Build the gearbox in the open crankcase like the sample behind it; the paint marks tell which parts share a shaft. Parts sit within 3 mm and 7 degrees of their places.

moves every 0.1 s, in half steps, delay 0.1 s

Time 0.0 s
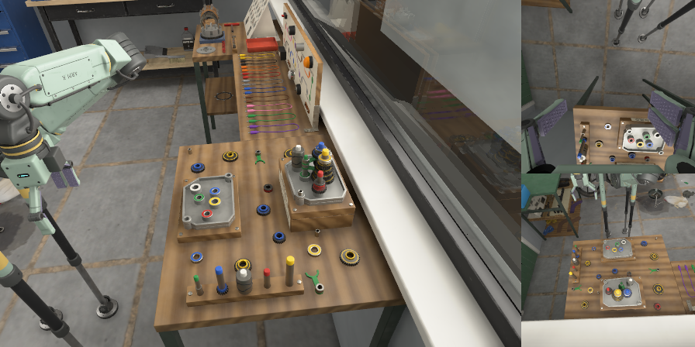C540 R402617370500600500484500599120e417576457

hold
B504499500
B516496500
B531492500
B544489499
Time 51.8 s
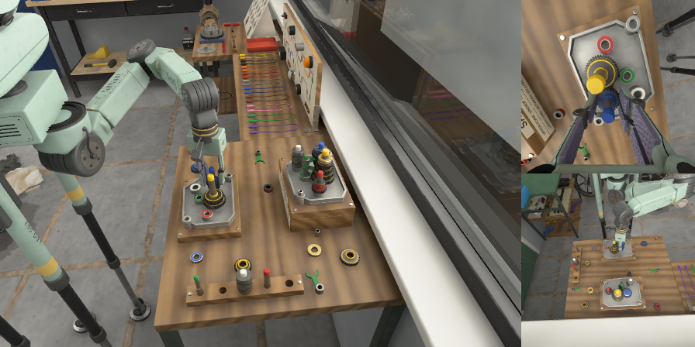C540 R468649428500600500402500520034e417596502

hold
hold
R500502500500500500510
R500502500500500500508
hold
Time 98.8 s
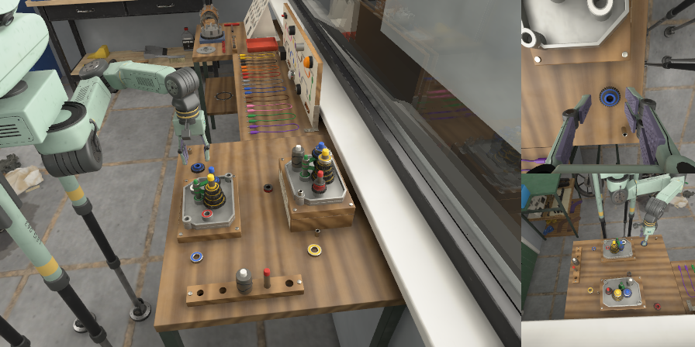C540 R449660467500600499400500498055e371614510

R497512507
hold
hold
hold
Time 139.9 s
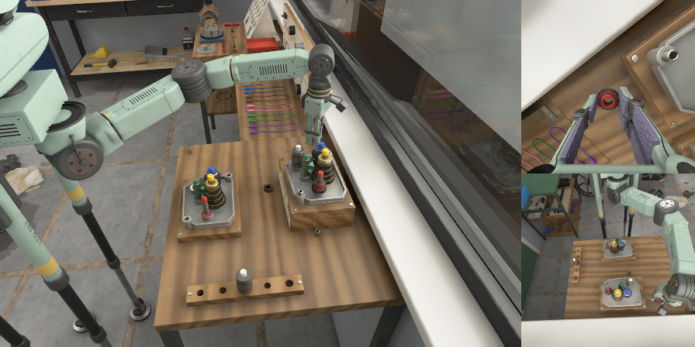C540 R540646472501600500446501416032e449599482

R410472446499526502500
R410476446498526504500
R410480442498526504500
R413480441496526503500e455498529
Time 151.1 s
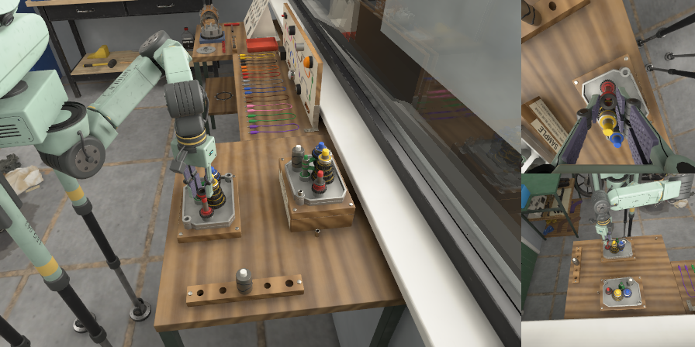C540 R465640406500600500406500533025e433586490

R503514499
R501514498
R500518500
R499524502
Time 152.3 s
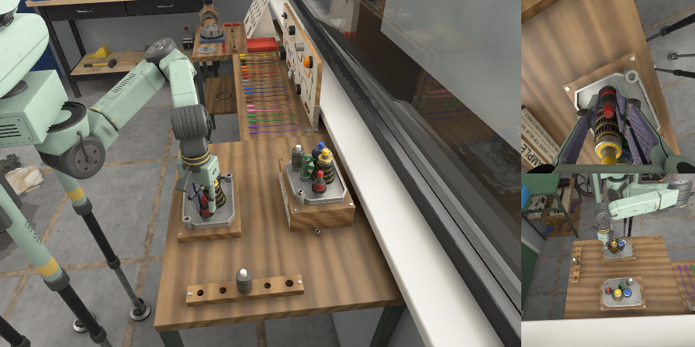C540 R465653406500600500406500533025e435591491

hold
R500500500500498500510
R500500500500498500508
hold
hold
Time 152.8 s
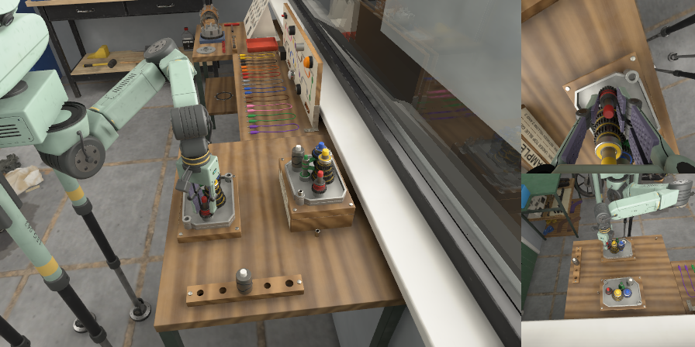C540 R465653406500600500405500532034e435591491

hold
hold
R500478500
R500452500
R500432500
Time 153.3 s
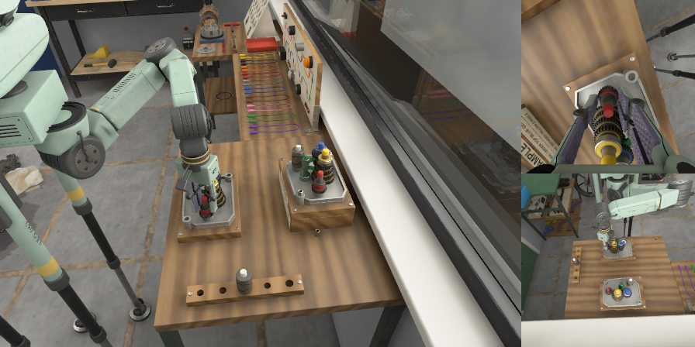C540 R465649406500600500405500532033e434589490

R502424496
R511436481500492500500e515476478
R522456459500484500503e543492465
R535480437500476500500e563494446
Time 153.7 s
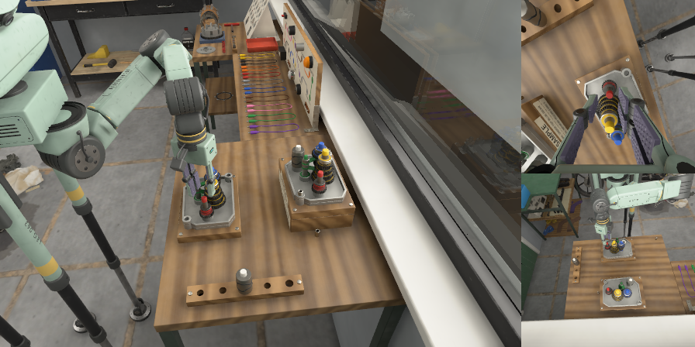C540 R467635403500600500404500529034e438585486

R544498421500468500507e578506433
R546512418500466500500e573504426
R546520413500464500504e564498422
R546522413500464500500e565514420
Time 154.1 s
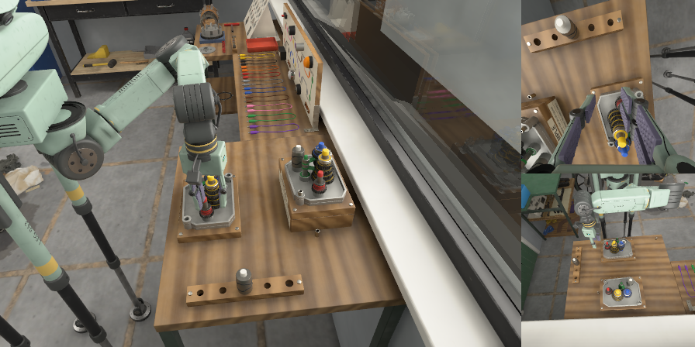C540 R476635386499600500400499506042e453585470

R546522413499464497500e559518422
R547526416499464497500e548508423
R544526421499466497500
R538526430498470499500
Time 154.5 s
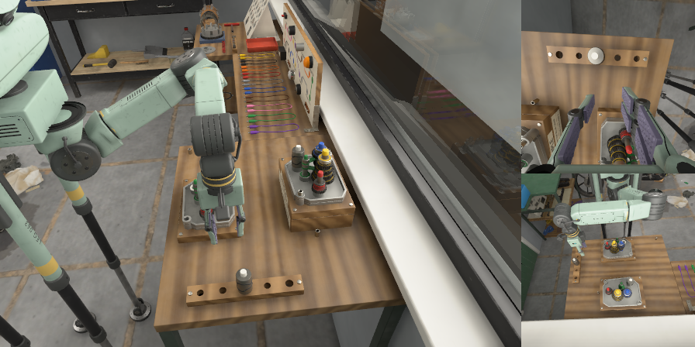C540 R486640368499600501402500479044e464587452

R532524442498474499500
R522524459
R513522477499496497500
R506512492
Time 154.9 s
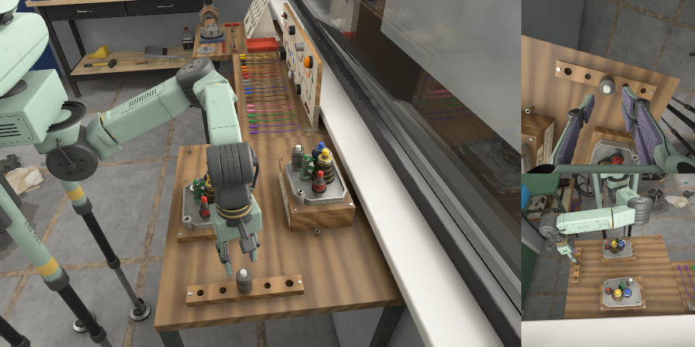C540 R491645356499600500406500465044e468588443

hold
R500500500
hold
R500504500
R500524500
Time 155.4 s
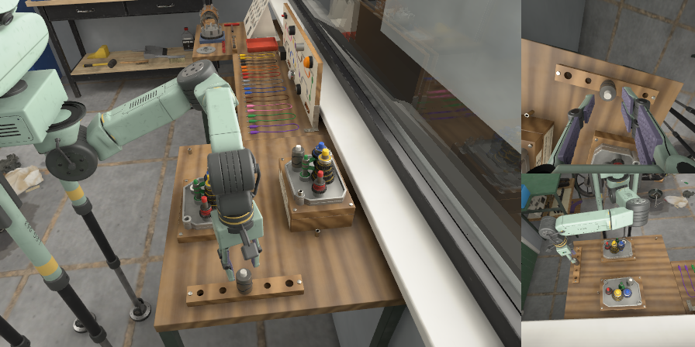C540 R492646356500600500406500465044e468589443

R501546498
R503552499
R500544500
R499526502
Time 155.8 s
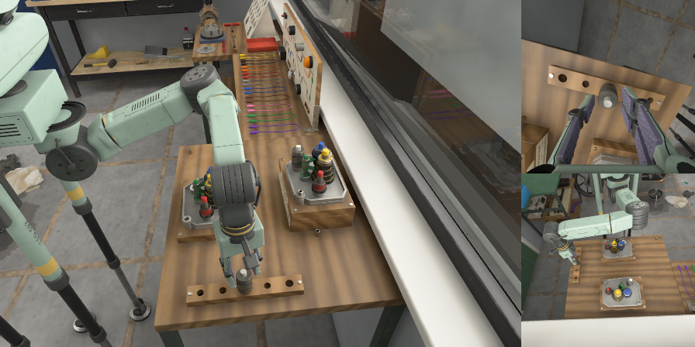C540 R492655355500600500406500465044e469593443

R500510500500500500481
R500504500
hold
R500502500
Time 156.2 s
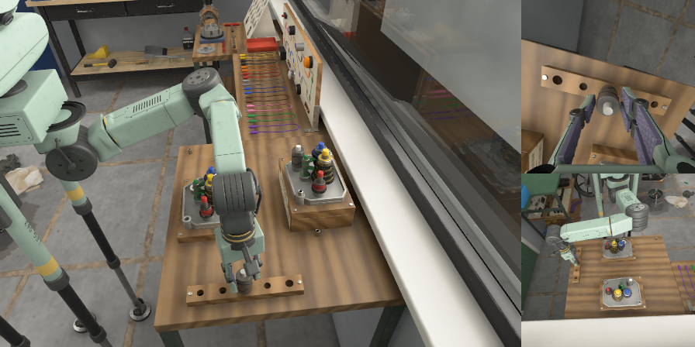C540 R492658356500600500406500465034e469594443

hold
hold
hold
R500500500500500500490
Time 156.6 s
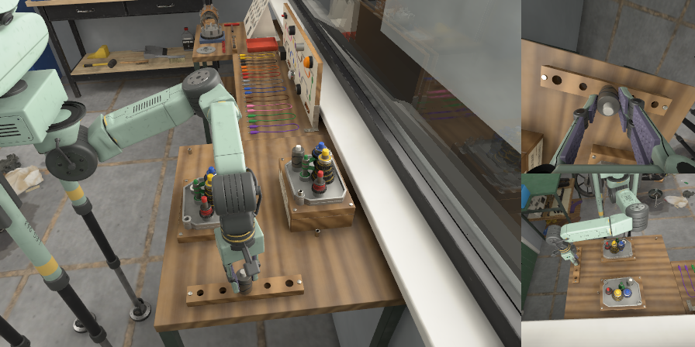C540 R492658356500600500406500465033e469594443

hold
hold
R500490500
R500478500
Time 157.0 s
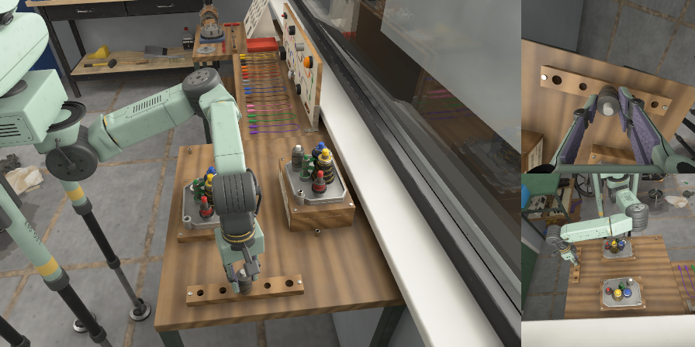C540 R492658356500600500406500465032e469594443

R500466500
R499462502
R494446508
R484434519
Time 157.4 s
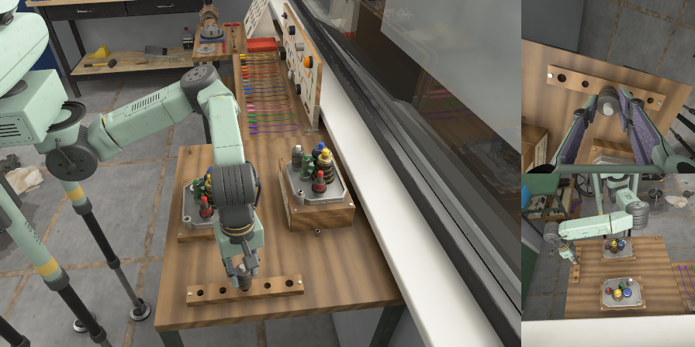C540 R492651356500600500406500465032e468590444

R462434542e476474542
R444444562e475500566
R437456576e472510577
R434466582
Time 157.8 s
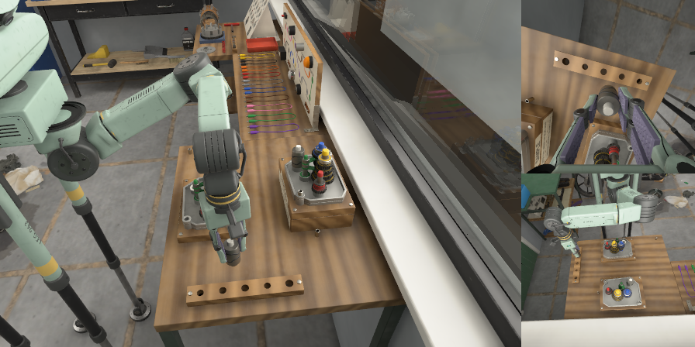C540 R483638366501600499406501465032e462588457

R433468583
R436468587
R443470590
R448470595e425496584
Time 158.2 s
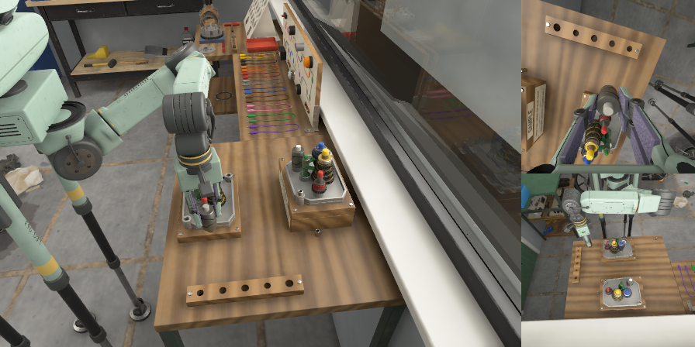C540 R469631385501600500406501465032e450587475

R454470596e421500577
R460468598
R466470603
R471476606e392502568
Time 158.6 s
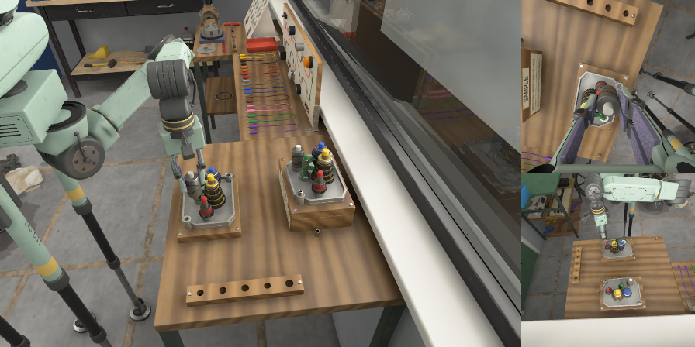C540 R460625406501600500406501465032e433590492

R473492602e376492560
R475510594e375494549
R482540569e411518537
R490564548e433522528
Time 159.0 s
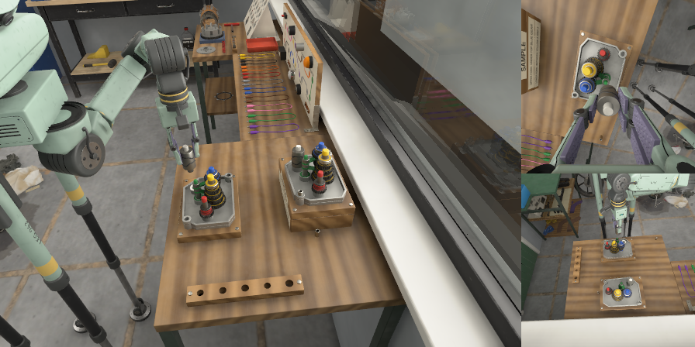C540 R455625427500600500406500465032e409590503

R495572524e453508515
R497566510e474506508
R497548501
R500528500
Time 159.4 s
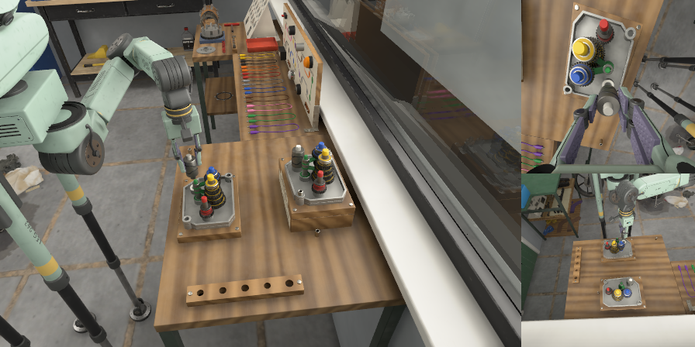C540 R454640432500600500406500465032e403593506

R500514500
hold
hold
hold
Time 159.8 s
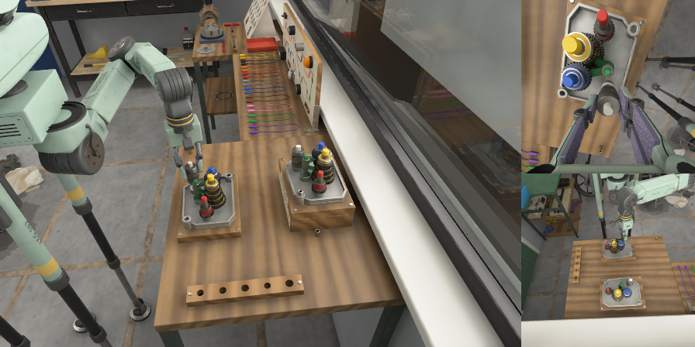C540 R453643432500600500406500465032e403594506

R501498498
R501502498
R502506501
R500508500
R500508500
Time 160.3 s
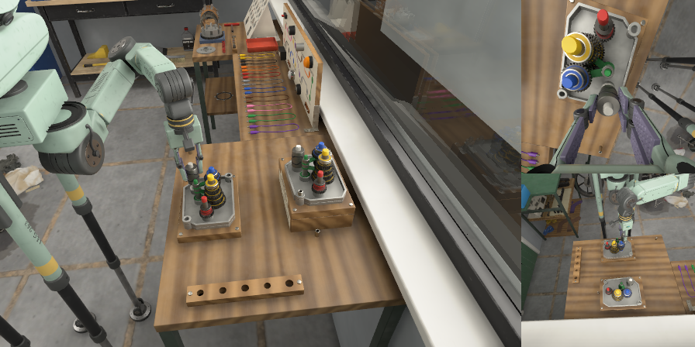C540 R454645432500600500406500465032e403595506

R500508500
R500506500
R500506500
R500508500
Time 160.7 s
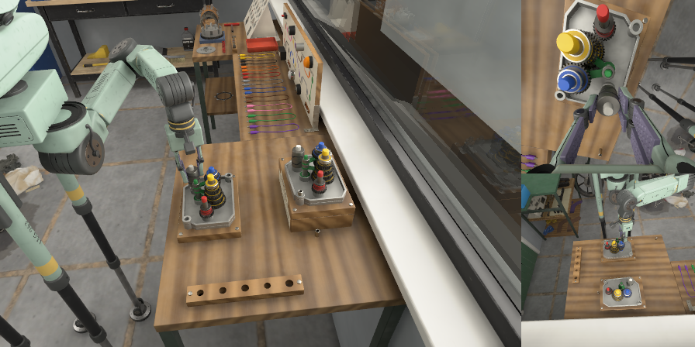C540 R454647432500600500406500465032e403596506

R500508500
R500506500
R500506500
R500506500
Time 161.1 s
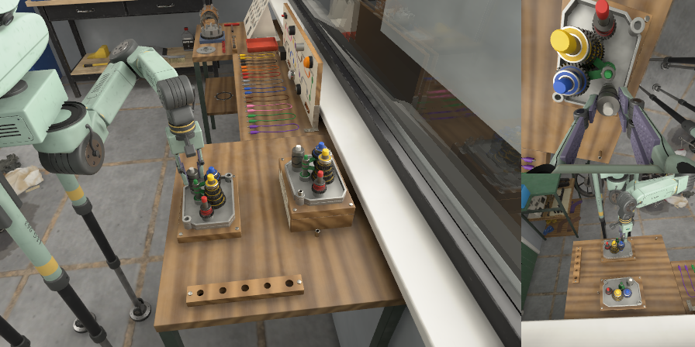C540 R454649432500600500406500465032e403597506

hold
hold
hold
R500498500500500500510
R500498500500500500507
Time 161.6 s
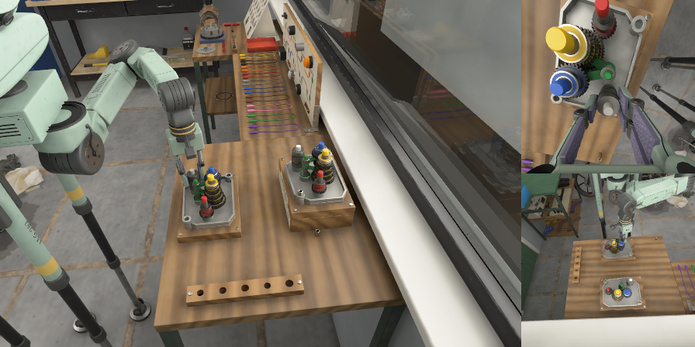C540 R454650432500600500406500465032e403597506

hold
hold
hold
hold
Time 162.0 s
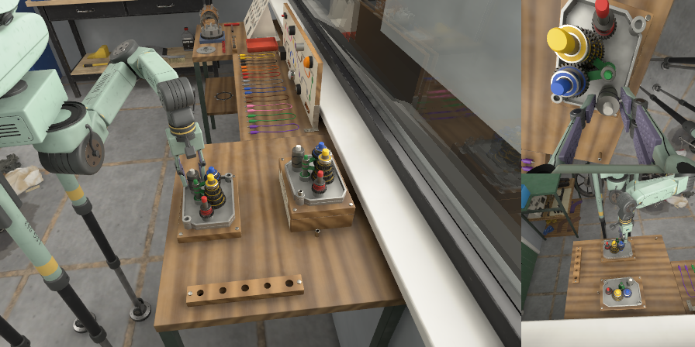C540 R454650432500600500406500465039e403597506

hold
R500478500
R500452500
R498436504
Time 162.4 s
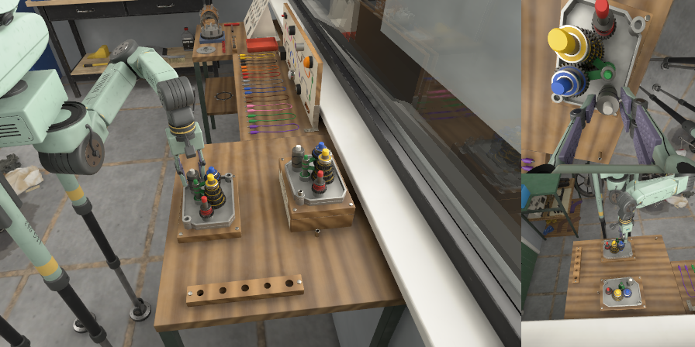C540 R454646432500600500406500465039e403595506

R497436512
R491456533
R485484559500500500495e439516513
R480516579e405516512
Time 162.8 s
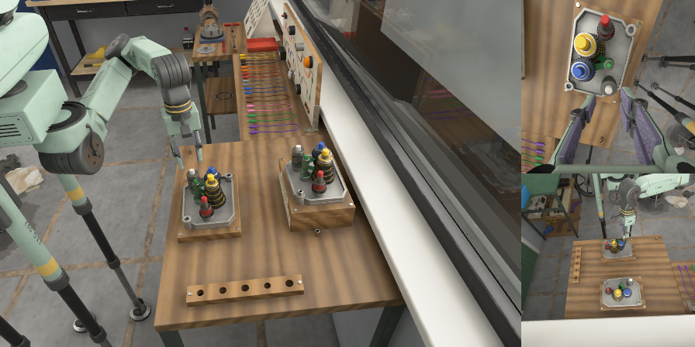C540 R452635437500600500406500465039e395594507

R477534589500500500490e395520507
R475542594e390516498
R473546598502500501494e398526496
R475546594e414536494
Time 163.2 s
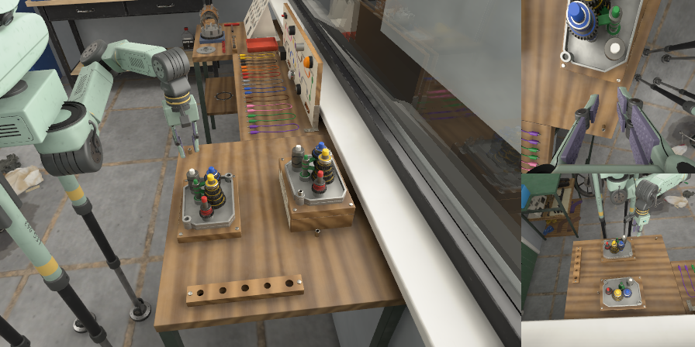C540 R448642457500600500406500465028e372599508

R477548595e414520485
R477548591e425514482
R476548588e441528485
R481546577e454532489
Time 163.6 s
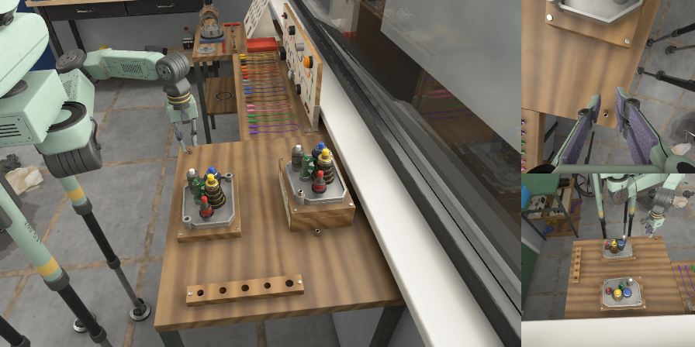C540 R442653477500600500406500465024e356605505

R486540562e466530493
R492532540
R495526524
R497512510
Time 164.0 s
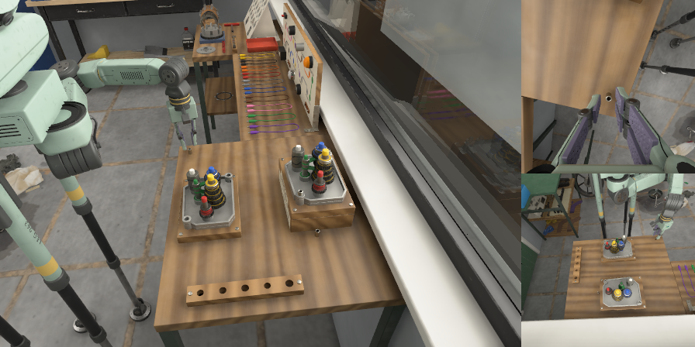C540 R440661489500600500406500465024e351610504

hold
R500500500500500500500
hold
R500502500
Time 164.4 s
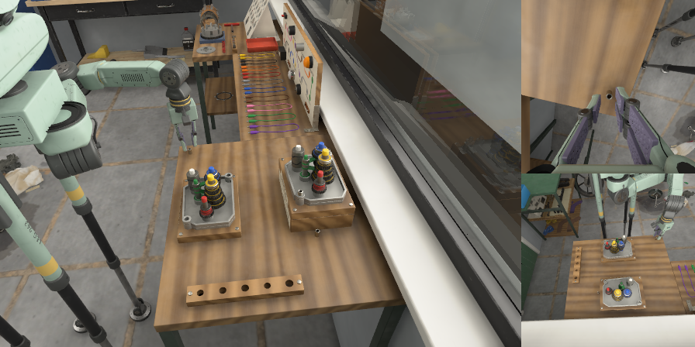C540 R439662490500600500406500465024e351611504

R498516499
R496532498
R498526499
R500512500500500500482
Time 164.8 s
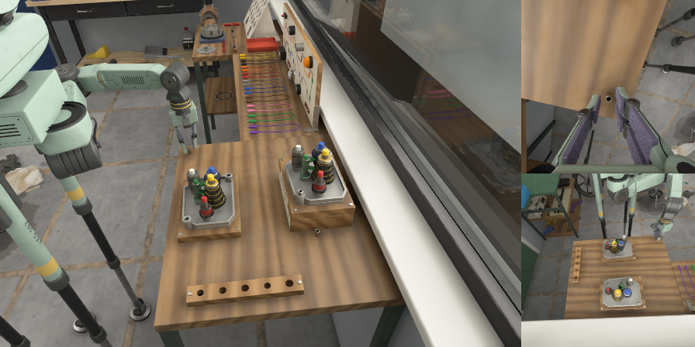C540 R439667490500600500406500465024e350613504

R500504500
R500504500
hold
hold
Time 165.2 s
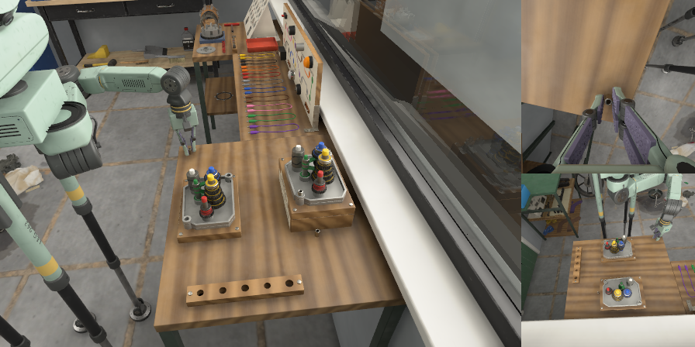C540 R439668490500600500406500465010e350613504

R511486485
R526470468
R542464449
R556464434
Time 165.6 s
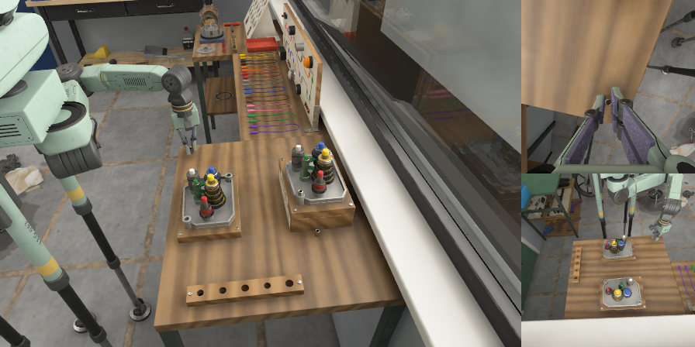C540 R443663485500600500406500465009e357610506

R563466424
R566468423
R567468419
R567470419
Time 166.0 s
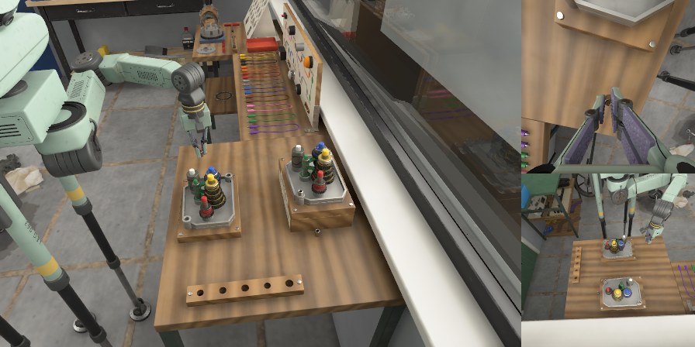C540 R456656468500600500406500465009e379601509

R567470419
R566474423
R557480432
R547488443
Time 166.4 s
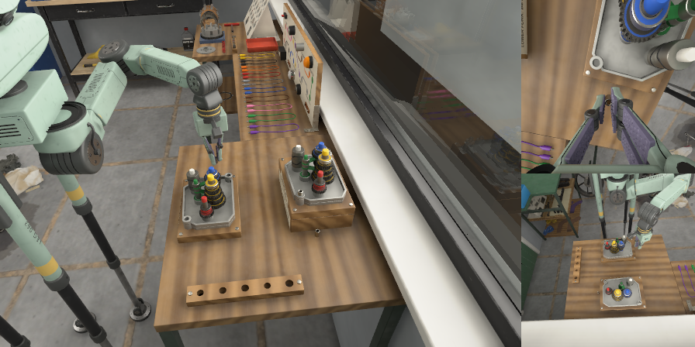C540 R470650451499600500406500465009e402594506

R532502460
R520510476
R509508491
R503504499
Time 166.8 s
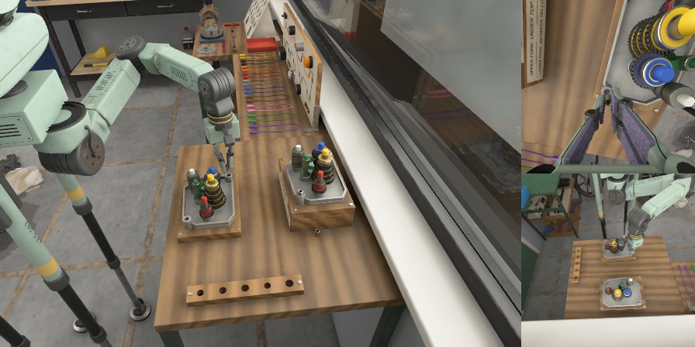C540 R477650443500600500406500465009e410594504

hold
R500500500
hold
R501504498
R501508498
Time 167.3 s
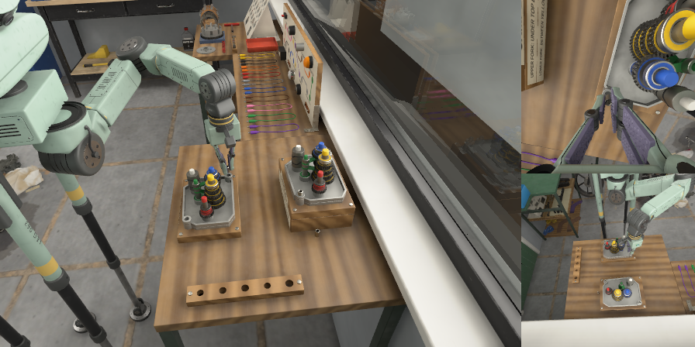C540 R477651443500600500406500465009e410594504

R503508499
R503508499
R500508500
R500510500
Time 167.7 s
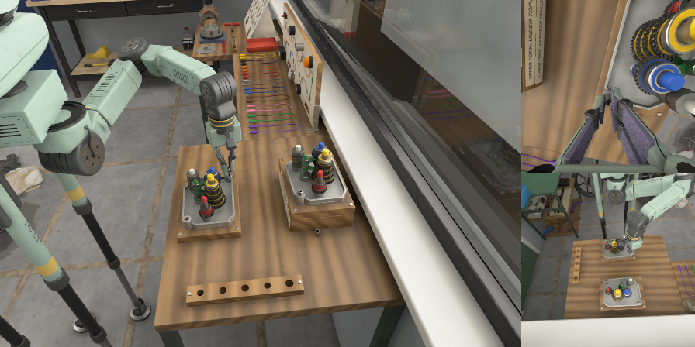C540 R477653443500600500406500465009e411595504

R500510500
R500510500
hold
hold
